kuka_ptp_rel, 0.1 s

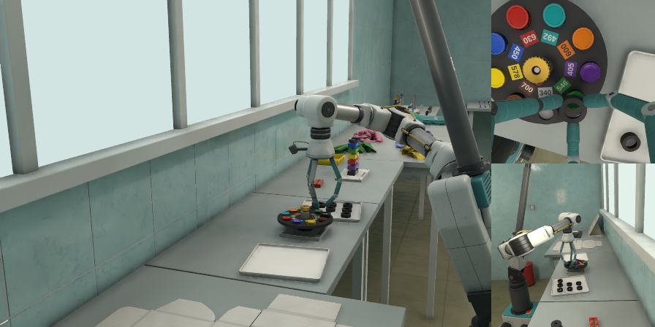R joints 130 47 -90 106 -72 101 -27, 528 -143 899, 0 0 -100, -4 -100 0, 27, tips 0 -20 198, 16 10 199, -17 10 199. Torso joints 129. Base. Camera -80 1295 1361, 51 -84 -21, -86 -51 -2

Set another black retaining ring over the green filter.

PTP_REL {A1 -0.41, A2 0.06, A3 -0.19, A4 -0.13, A5 -0.45, A6 -0.31, A7 -0.30}
GRIP(12.0)
